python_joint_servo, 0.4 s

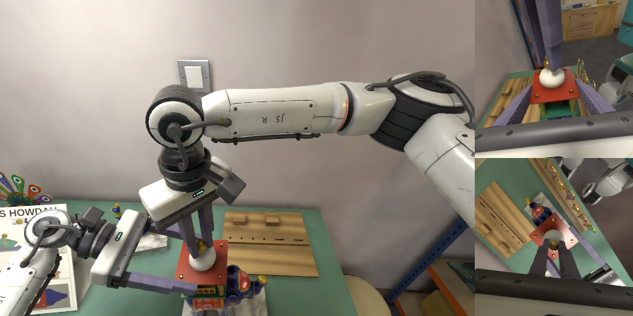R joints 102 16 -90 101 -78 91 -121, 391 -10 280, 0 0 -100, -45 89 0, 21. L joints 27 23 -23 98 -84 89 -63, 395 8 221, -23 -88 -41, -97 25 0, 92. Torso joints 384. Base. Camera 156 -22 632, 80 -21 -56, -25 -97 0
right.servo_j([1.776, 0.278, -1.573, 1.766, -1.367, 1.585, -2.120])
right.gripper.move(0.021)
left.servo_j([0.480, 0.399, -0.407, 1.717, -1.463, 1.553, -1.102])
left.gripper.move(0.092)
torso.move(0.384)
base.move(0.000, 0.000, 0.000)

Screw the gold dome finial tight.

right.servo_j([1.824, 0.275, -1.635, 1.768, -1.332, 1.530, -1.251])
right.gripper.move(0.000)
left.servo_j([0.476, 0.399, -0.407, 1.715, -1.464, 1.551, -1.109])
left.gripper.move(0.082)
torso.move(0.386)
